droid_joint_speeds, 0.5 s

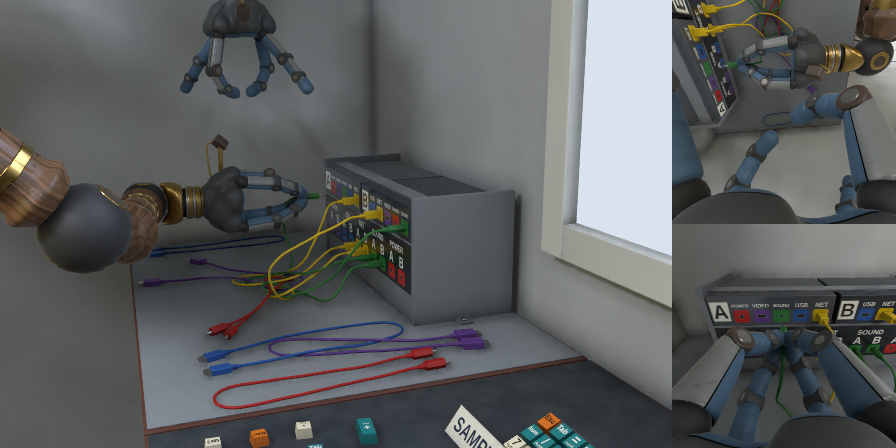R joints -3 45 -85 81 -44 -85 -131, 761 227 949, 100 -3 -3, -4 -71 -71, 1, tips 0 -12 178, 10 0 179, 0 9 178, -10 1 179. L joints -50 104 89 104 -104 -87 -14, 674 268 1139, 0 0 -100, -77 -64 0, 28, tips 0 23 162, 146 0 157, 0 -24 163, -145 0 158. Torso joints 346. Base. Camera 460 -1056 1209, 27 93 -23, 96 -29 -3

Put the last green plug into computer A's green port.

[0.00, 0.02, 0.01, -0.05, 0.03, 0.07, 0.01, 1.00, 0.000, 0.000, 0.000, 0.000, 0.000, 0.000, 0.000, 0.000, 0.000, 0.000, 0.000, 0.000, 0.00, 0.00, 0.00, 0.00, 0.00, 0.00, 0.00, 0.86, 0.000, 0.000, 0.000, 0.000, 0.000, 0.000, 0.000, 0.000, 0.000, 0.000, 0.000, 0.000, 0.000, 0.000, 0.000, 0.000]
